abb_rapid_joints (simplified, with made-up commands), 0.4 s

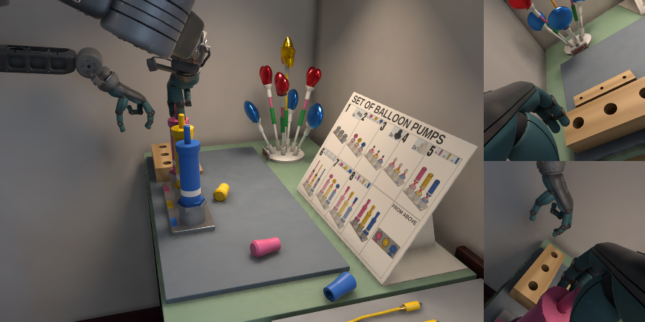R joints 62 17 -95 90 76 -42 -22, 403 119 973, 1 1 -100, -4 100 1, 45, tips 15 15 124, 24 76 125, 6 75 126, -10 43 56. L joints -43 15 12 126 11 -48 13, 297 353 895, -1 -1 -100, -98 -18 1, 61, tips 15 -9 125, 23 -84 126, 6 -85 126, -10 -40 66. Torso joints 532. Base. Camera 280 -912 1285, 25 89 -38, 96 -27 -1
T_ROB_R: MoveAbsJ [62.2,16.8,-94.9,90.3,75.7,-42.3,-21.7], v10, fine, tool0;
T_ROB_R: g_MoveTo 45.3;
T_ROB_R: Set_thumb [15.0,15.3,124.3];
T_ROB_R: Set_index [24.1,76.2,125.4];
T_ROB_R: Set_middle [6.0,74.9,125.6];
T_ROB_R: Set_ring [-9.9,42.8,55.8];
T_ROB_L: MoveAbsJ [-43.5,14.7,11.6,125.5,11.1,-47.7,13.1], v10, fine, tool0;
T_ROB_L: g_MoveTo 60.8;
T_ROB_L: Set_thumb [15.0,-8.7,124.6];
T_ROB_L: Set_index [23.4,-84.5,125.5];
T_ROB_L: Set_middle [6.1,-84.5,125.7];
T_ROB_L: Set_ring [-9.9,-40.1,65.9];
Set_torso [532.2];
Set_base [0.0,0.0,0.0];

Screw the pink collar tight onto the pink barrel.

T_ROB_R: MoveAbsJ [61.7,11.1,-91.3,78.7,96.3,-55.6,-60.8], v150, fine, tool0;
T_ROB_R: g_MoveTo 60.2;
T_ROB_R: Set_thumb [15.0,7.5,124.4];
T_ROB_R: Set_index [24.2,84.8,125.4];
T_ROB_R: Set_middle [6.0,84.4,125.7];
T_ROB_R: Set_ring [-9.9,40.8,60.8];
T_ROB_L: MoveAbsJ [-43.5,14.8,11.7,125.5,11.2,-47.7,13.1], v10, fine, tool0;
T_ROB_L: Set_thumb [15.3,-8.3,124.5];
T_ROB_L: Set_index [23.4,-84.6,125.5];
T_ROB_L: Set_middle [6.1,-84.4,125.7];
T_ROB_L: Set_ring [-9.9,-40.2,65.7];
Set_base [0.1,0.0,0.0];
